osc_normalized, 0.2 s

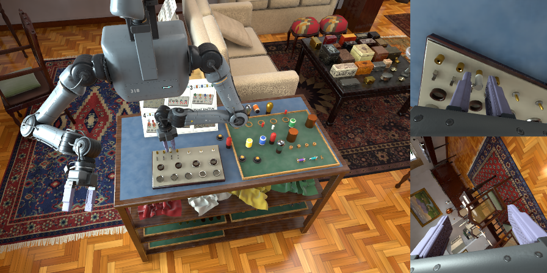R 525 -291 1146, 85 -22 -47, -37 38 -85, 94. L 97 38 878, 23 5 -97, -20 98 0, 27. Base. Camera 1050 46 2030, -65 12 -75, 18 98 0

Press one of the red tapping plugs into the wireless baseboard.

[0.000, 0.000, 0.000, 0.000, 0.000, 0.000, -1.00, -0.005, -0.004, 0.002, 0.000, 0.000, 0.000, 0.44, 0.000, 0.000, 0.000]
